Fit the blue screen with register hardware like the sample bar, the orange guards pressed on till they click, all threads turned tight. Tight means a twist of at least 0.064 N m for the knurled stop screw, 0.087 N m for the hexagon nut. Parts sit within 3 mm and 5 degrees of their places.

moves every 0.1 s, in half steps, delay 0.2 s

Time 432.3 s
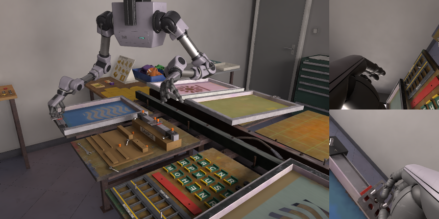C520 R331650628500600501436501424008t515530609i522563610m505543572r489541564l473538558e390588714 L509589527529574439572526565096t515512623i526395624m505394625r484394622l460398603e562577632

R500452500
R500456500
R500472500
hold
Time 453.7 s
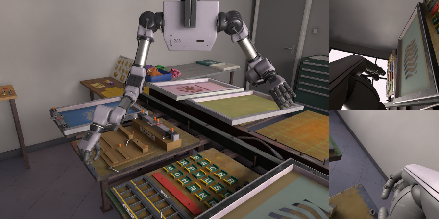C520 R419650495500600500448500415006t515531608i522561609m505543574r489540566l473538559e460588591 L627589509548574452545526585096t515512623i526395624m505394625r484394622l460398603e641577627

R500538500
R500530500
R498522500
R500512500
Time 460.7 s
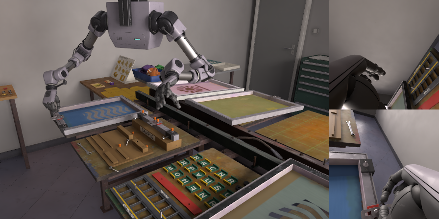C520 R335640622520597511489513401000t515536608i522555609m505545565r488542558l472539552e357566712 L504589509529574439572526565096t515512623i526395624m505394625r484394622l460398603e558577615

R500512502496500498500
R500522502492500497500
R500522502494500497500
R500516500
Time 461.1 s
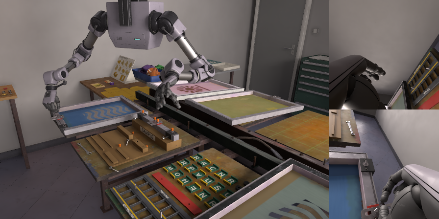C520 R335641622520597510489512401000t515536608i522555609m505545565r488542558l472539552e357566712 L504589509529574439572526565096t515512623i526395624m505394625r484394622l460398603e558577615

R500510500
R500508500
R500504500
R500502500
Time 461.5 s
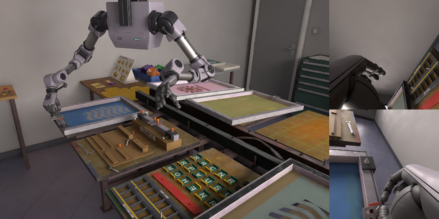C520 R335645622521597507490510401000t515536608i522555609m505545565r488542558l472539552e359568711 L504589509529574439572526565096t515512623i526395624m505394625r484394622l460398603e558577615

hold
hold
R500502500
R500504500
R500506500
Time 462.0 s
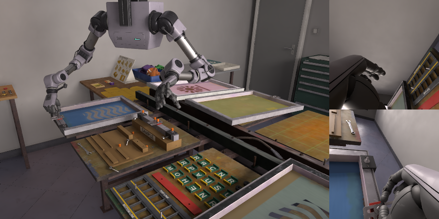C520 R335645622521597508490510401000t515536608i522555609m505545565r488542558l472539552e359569711 L504589509529574439572526565096t515512623i526395624m505394625r484394622l460398603e558577615

R500508500
R500514500
R500518500
R500512500
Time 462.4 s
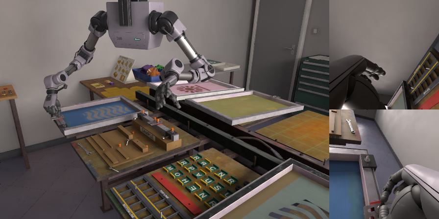C520 R335647622521597508490510401000t515536608i522555609m505545565r488542558l472539552e360570710 L504589509529574439572526565096t515512623i526395624m505394625r484394622l460398603e558577615

hold
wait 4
R498500502
hold
hold
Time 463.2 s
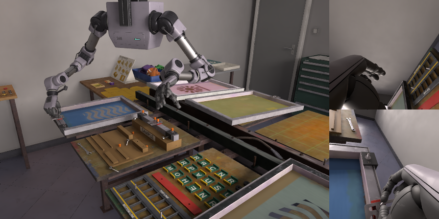C520 R335649622521597508490510401000t515536608i522555609m505545565r488542558l472539552e362571709 L504589509529574439572526565096t515512623i526395624m505394625r484394622l460398603e558577615

Rt500502499i500498500
Rt499500500i500499500
Rt500499500i500501500
hold
Rt500498500i500502499
Rt500498500i500502500
Rt500498500i500503500m500500502r500500501l500500501
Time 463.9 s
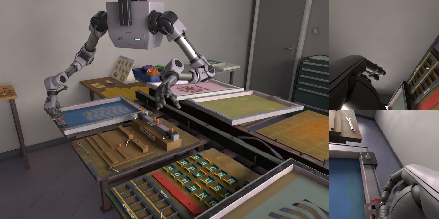C520 R334649622521597508490510401001t515535608i522557609m505545565r488542558l472539552e362571709 L504589509529574439572526565096t515512623i526395624m505394625r484394622l460398603e558577615

Rm500499505r500499504l500499504
Rm500499507r500499506l500499505
Rr500499506l500499505
R500500500497500506500m500500504r500499504l500499504
R502502500494500518500m500500503
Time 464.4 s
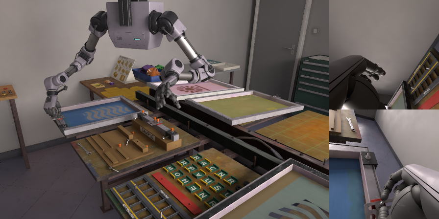C520 R334649622521597508490510401003t515533608i522559609m505543570r489541562l473538556e362571709 L504589509529574439572526565096t515512623i526395624m505394625r484394622l460398603e558577615

R506502503491500527500r500500502
R506500501489502529500r500500501
R504500500492502523500
R502500500495500512500
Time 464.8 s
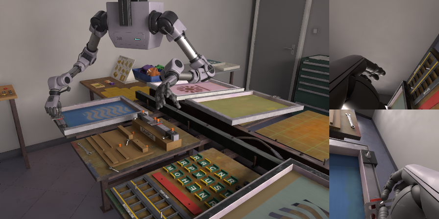C520 R335649622508600503489504401003t515533608i522559609m505543574r489540566l473538559e366572712 L504589509529574439572526565096t515512623i526395624m505394625r484394622l460398603e558577615

hold
R498500500
hold
hold
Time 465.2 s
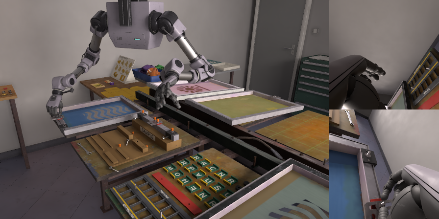C520 R335649622501600500488500401003t515533608i522559609m505543574r489540566l473538559e371573714 L504589509529574439572526565096t515512623i526395624m505394625r484394622l460398603e558577615

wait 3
Rt500503500i500497500
Rt500505500i499495500
R500500498500504500500
R500500500500514500500t500504500i499495500
R500502502500548500500t501501499i500498499
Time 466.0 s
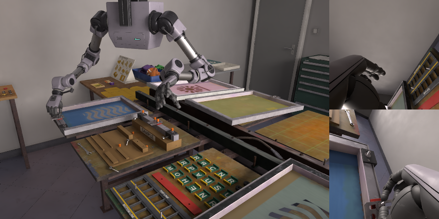C520 R335649622501600500488500401000t515535608i522557610m505543574r489540566l473538559e370573714 L504589509529574439572526565096t515512623i526395624m505394625r484394622l460398603e558577615

R502502504500584500500t501503497i500497497m500500498r500500498l500500499
R504504504502610500500m500500497r500500497l500500498
R504504504502618502500m500500497l500500497
R502502502502624502500t501504498m500500497r500500497
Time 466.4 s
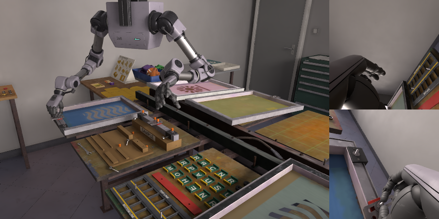C520 R334649622501600500458501409000t515536608i522556610m505543574r489540566l473538559e380578713 L504589509529574439572526565096t515512623i526395624m505394625r484394622l460398603e558577615

R504502502500624502500t502505498i500495498m500500497r500500497l500500498
R504502502500624502500t502506498m500500497l500500498
R504502500502624502500t502507498i500494498m500500497r500501497l500500498
R504502498502624500500t502508497m500500497l500500498
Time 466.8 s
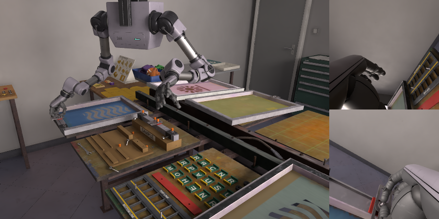C520 R335649623501600499404501471000t515536608i522556609m505544570r489540562l473538556e401589699 L504589509529574439572526565096t515512623i526395624m505394625r484394622l460398603e558577615

R504500498502622500500
R502500498502582500500t503509496i499494497m500500497r500501498l500501498
R500500498502538500500
hold
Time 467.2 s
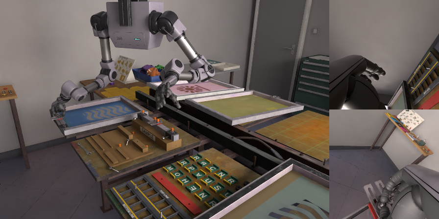C520 R336649624500600498415501553000t514535608i522555609m505544566r488541559l473538554e405595677 L504589509529574439572526565096t515512623i526395624m505394625r484394622l460398603e558577615

Rm500501498r500501498l500501499
Rt503508496i499495497m500501499r500501499
R498500498500498500500t502503499i500498499
R498500498500492500500t500499500i500501500m500499501r500499501l500499501
R496502498500460500500
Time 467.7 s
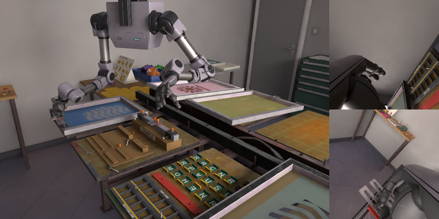C520 R336649623500600499425501567000t514536608i522555609m505544563r488542556l472539552e403596673 L504589509529574439572526565096t515512623i526395624m505394625r484394622l460398603e558577615

R496502498500422500500t500499500
R498500502500398500500t500499500i500502500
R498500502500392500500t500497500i500503500
R496498500498388502500
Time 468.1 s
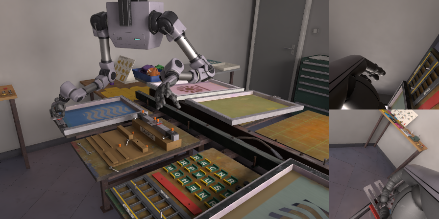C520 R335649623500600499410501544000t513535608i522556609m505543564r488542557l473538553e405595679 L504589509529574439572526565096t515512623i526395624m505394625r484394622l460398603e558577615

R496498498498390502500t501499500i500502500m500500504r500499503l500500502
R498498498498388500500i500502500m500500506r500499505l500499504
R498498496498392500500t502501500m500500506r500499506l500499505
R498498498498426500500m500500506r500499506l500500504
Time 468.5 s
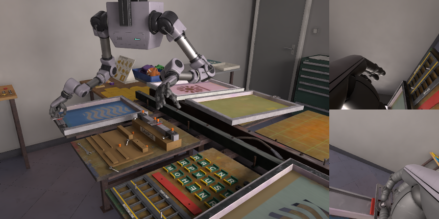C520 R335649623500600500405500469004t513532608i522558609m505543565r488541558l473538553e402590699 L504589509529574439572526565096t515512623i526395624m505394625r484394622l460398603e558577615

R500498498498466500500l500500503
R502500498m500500503
hold
Rt500501500m500500501
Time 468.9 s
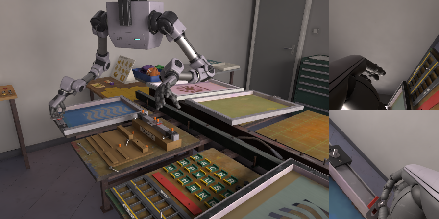C520 R334649622500600500433500425003t515533608i522560609m505543572r489540565l473538558e390583710 L504589509529574439572526565096t515512623i526395624m505394625r484394622l460398603e558577615

Rt500504500i500496500
Rt500505500
R502500500500502500500i500496500
R500500500500508500500t500498500i499496500
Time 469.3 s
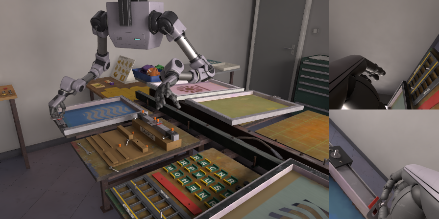C520 R335649622500600500433500425002t515534608i522559609m505543574r489540565l473537559e390583710 L504589509529574439572526565096t515512623i526395624m505394625r484394622l460398603e558577615

R500502500500538500500t500499500i500499500
R500502502500578500500t501503498i500497498m500500499r500501499l500500499
R504502502500602500500m500500497r500501498l500500498
R504502502500610500500t501505498i500496498r500500497
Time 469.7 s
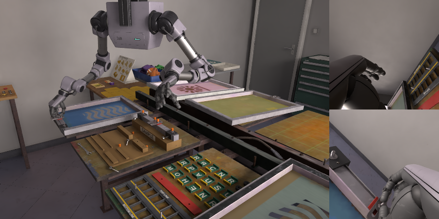C520 R334649622500600500426500433000t515535609i522555609m505543574r489540565l473537559e393584708 L504589509529574439572526565096t515512623i526395624m505394625r484394622l460398603e558577615

R504502502500610500500t501505498m500500497r500500497l500500497
R504500502502612500500t501506498i499495498m500500497r500500497
R504502500502610500500m500500497r500500497l500500498
R502502500502608500500t502508497i500494497m500500497r500500497l500501498
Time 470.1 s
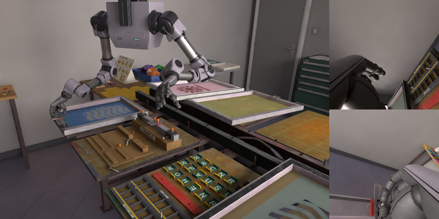C520 R335649623501600499400501500000t515535608i522555609m505543571r489540563l473537557e405592692 L504589509529574439572526565096t515512623i526395624m505394625r484394622l460398603e558577615

R502500500502576500500
R500500500502534500500t502509495i499493496m500500497r500501498l500501498
hold
Rm500500497r500501498l500501498
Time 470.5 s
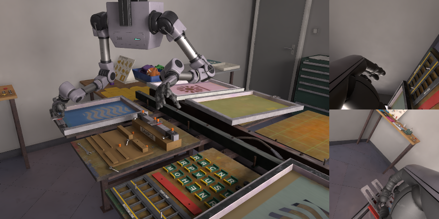C520 R336649623500600499423501564000t514535609i522555609m505543567r489540559l473538554e404596674 L504589509529574439572526565096t515512623i526395624m505394625r484394622l460398603e558577615

Rt502508497i499494497m500501498
R498500500500498500500t501503499i500497499m500501500r500500499l500500499
R498500500500492500500t500499500i500501500m500500502r500500501l500499501
R498502500500462500500
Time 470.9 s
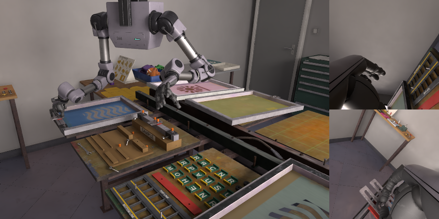C520 R336649623500600499426500567000t514535609i522555609m505544564r488541557l472539552e403596672 L504589509529574439572526565096t515512623i526395624m505394625r484394622l460398603e558577615

R496502500500424500500t500499500i500502500
R498502502500402500500t500499500i500502500
R498500502500394500500t500497500i500503500
R496498498500394500500
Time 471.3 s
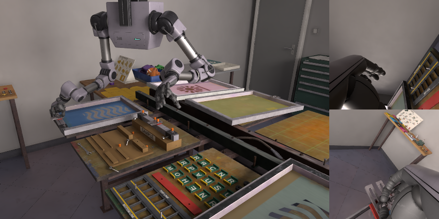C520 R335649623500600499407500536001t514534609i522556609m505543566r488541558l473538553e405595679 L504589509529574439572526565096t515512623i526395624m505394625r484394622l460398603e558577615

R496498498498392500500t500499500i500502500m500500502r500499502l500500502
R498498498498394500500t501501500m500500505r500499505l500500504
R498498498498396500500m500500506r500499506l500499505
R498498496498394500500m500500505r500499505
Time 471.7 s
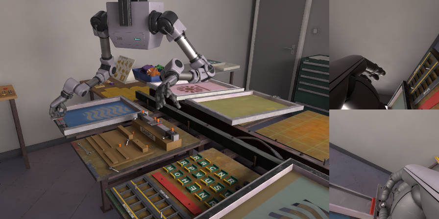C520 R335650623501600501407501464004t514532609i522559609m505543567r488541559l473538554e402590698 L504589509529574439572526565096t515512623i526395624m505394625r484394622l460398603e558577615

R498498496498392500500m500500503r500500503l500500502
R500500496498392498500m500500502r500500502l500500501
R500498496498396498500i500501501l500500501
R500496496496428498500
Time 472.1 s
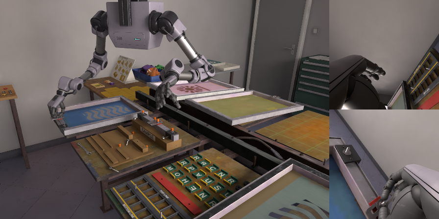C520 R335650622500600501456501410003t515533609i522559609m505543573r489540565l473538558e385581711 L504589509529574439572526565096t515512623i526395624m505394625r484394622l460398603e558577615

R502498498498468498500
hold
hold
Rt501501500i500498500
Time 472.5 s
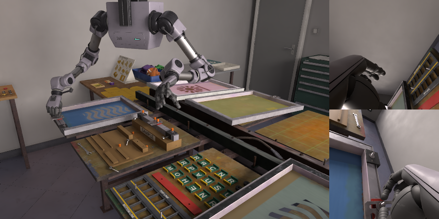C520 R335649622500600500497500400003t515533609i522560610m505543574r489540566l473537559e369573713 L504589509529574439572526565096t515512623i526395624m505394625r484394622l460398603e558577615

R500500500500502500500t500505500i499495500
R500500500500504500500i499495500
R500500500500514500500t500504500i500494500
R500500502500548500500t501499499i500499499
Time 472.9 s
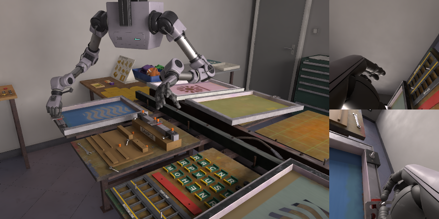C520 R335649622500600500496500400000t515535609i522557610m505543574r489540566l473537559e369573713 L504589509529574439572526565096t515512623i526395624m505394625r484394622l460398603e558577615

R500502504500584500500t501502498i500496497m500500499r500500499
R502504504500610500500t501504497i500495496m500500497r500500497l500500498
R502502504500620500500t501505498i500494497
R501502506500628502500t501506498m500500497r500500497l500500497
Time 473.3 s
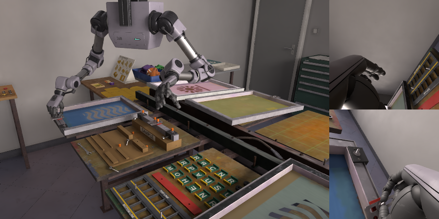C520 R335649622501600500457501410000t515536608i522556610m505543573r489540565l473537559e378577713 L504589509529574439572526565096t515512623i526395624m505394625r484394622l460398603e558577615

R501502506502630502500t501507497i499493496m500500497r500500497
R504502504502630502500t501508497m500500497l500500498
R504502502502626500500t502509496i500492496m500500497r500500497l500500498
R504502502502626500500
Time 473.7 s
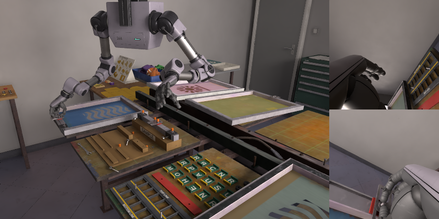C520 R335649623501600499403501477000t515535608i522555609m505543569r489540561l473537556e400589700 L504589509529574439572526565096t515512623i526395624m505394625r484394622l460398603e558577615

R504502500502626500500m500500497r500501497l500501498
R504502498502590502500
R500502498504542500500m500500497r500501498l500501498
R500502500502512500500
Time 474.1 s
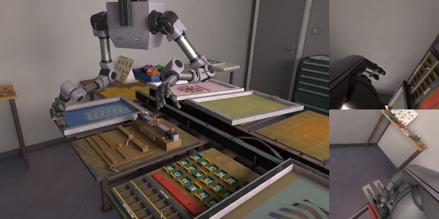C520 R336649623500600498419501559000t514536608i522554609m505543566r488541558l473538554e405595678 L504589509529574439572526565096t515512623i526395624m505394625r484394622l460398603e558577615

R498502500m500501498r500501499l500501498
hold
Rt503508496i499494497m500501499r500501499
R498502498500498500500t502504499i500497499
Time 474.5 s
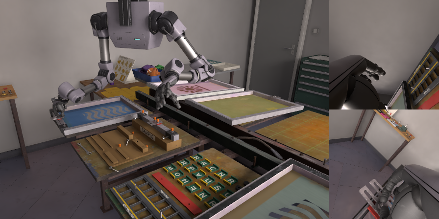C520 R336649623499600499426500567000t514536608i522554609m505544563r488542556l472539552e404596673 L504589509529574439572526565096t515512623i526395624m505394625r484394622l460398603e558577615

R498502498500494500500t500499500i500501500m500499501r500499500l500499501
R496502498500462498500r500499501
R496502498500418498500
R496502502500390500500t500499500i500501500
R498502502500382502500t500498500i500503500
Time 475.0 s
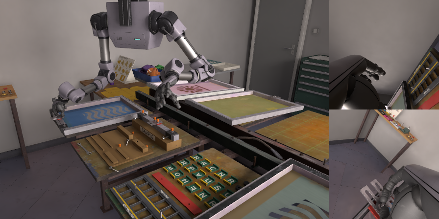C520 R336649623500600499419501559000t513535608i522555609m505544564r488542556l473539552e404596675 L504589509529574439572526565096t515512623i526395624m505394625r484394622l460398603e558577615

R496500498500382502500t500497500i500503500
R498498498498382500500i500503500
R498498498498382500500t501500500i500502500m500500503r500499503l500500502
R498498498498382500500m500500506r500499505l500499504
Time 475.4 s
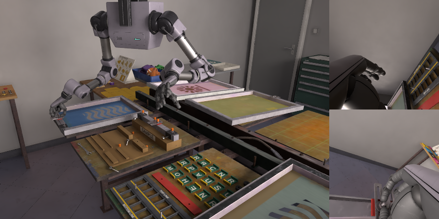C520 R335650623500600501401500483002t513533608i522557609m505543564r488541557l473538552e404591695 L504589509529574439572526565096t515512623i526395624m505394625r484394622l460398603e558577615

R498498496498384498500t501501500m500500506r500499506l500499505
R498498496498384498500t501501500m500500506r500500506l500500505
R498498496498414500500m500500505r500500504l500500503
R500498496498458500500l500500502
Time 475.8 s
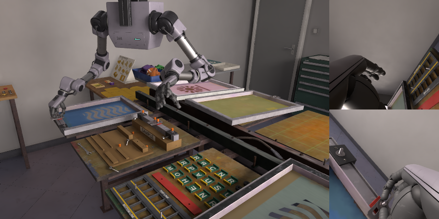C520 R335650622500600501447501416004t514533608i522559609m505543569r489540561l473537556e385581711 L504589509529574439572526565096t515512623i526395624m505394625r484394622l460398603e558577615

Rr500500501
R502500500
hold
Rt501504500i500497501
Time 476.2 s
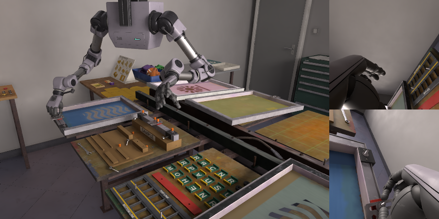C520 R335649621500600500482500402003t515533608i522559609m505543574r489540565l473537559e373575713 L504589509529574439572526565096t515512623i526395624m505394625r484394622l460398603e558577615

R500500500500500498500t501505500i500496501
Ri499495500
R500500500t500499500i499495500
Rt500501499i500498499
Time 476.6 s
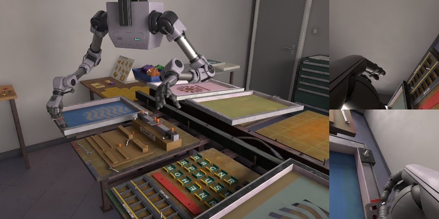C520 R335649622501600500482501402000t515536609i522557610m505543574r489540566l473537559e373575714 L504589509529574439572526565096t515512623i526395624m505394625r484394622l460398603e558577615

Rt501504497i500496497m500500498r500500499l500500499
R500502502500502500500i500497497m500500497r500500497l500500498
R500502500500504500500t501505498i500496498m500500497l500500497
R500502502500532500500m500500497r500500497
R500502504500574500500t501506498i500495497m500500497r500500497l500500498
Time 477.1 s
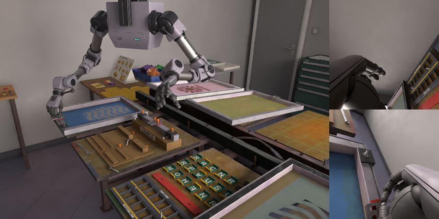C520 R335649622501600500482500402000t516536608i522555610m505543572r489540565l473538558e373575714 L504589509529574439572526565096t515512623i526395624m505394625r484394622l460398603e558577615

R502502504500606500500i499494497m500500497l500501498
R502502504500616500500
R502502504500620502500t501507497i500492496m500500497r500501498l500501498
R502502504502620502500
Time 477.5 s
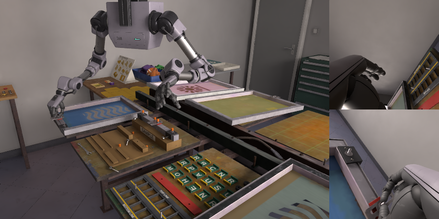C520 R335649622501600500443501418000t516536608i522556610m505543569r489540561l473538556e386581711 L504589509529574439572526565096t515512623i526395624m505394625r484394622l460398603e558577615

R502502504502622500500t501509496i499491495m500500497r500501497l500501498
R502504502502620500500
R504504502502618502500
R504502500502618500500m500501498r500501498l500501498
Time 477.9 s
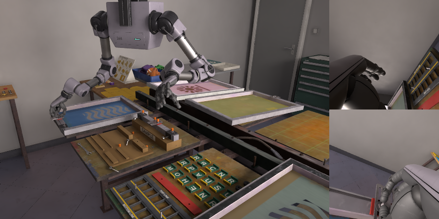C520 R335649623501600499401501489000t515536608i522555610m505543566r488541559l473539553e404591695 L504589509529574439572526565096t515512623i526395624m505394625r484394622l460398603e558577615

R504502500502596500500
R502502500502552500500
hold
hold
